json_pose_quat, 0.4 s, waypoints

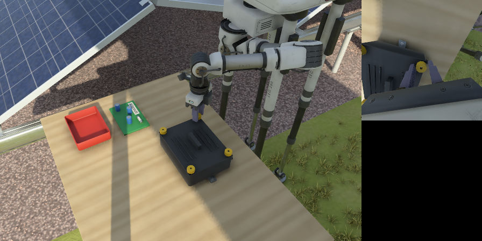R 540 191 89, 0 0 -100, -88 -47 0, 32. Base. Camera 1036 903 914, -36 -61 -70, -86 51 0
{"arm": {"position": [0.540, 0.191, 0.089], "rotation": [0.001, 0.856, -0.516, -0.001], "gripper": 0.032}, "base": [0.000, 0.000, 0.000]}

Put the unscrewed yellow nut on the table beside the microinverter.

{"arm": {"rotation": [0.000, 0.762, -0.648, -0.001]}, "base": [-0.001, 0.000, 0.000]}
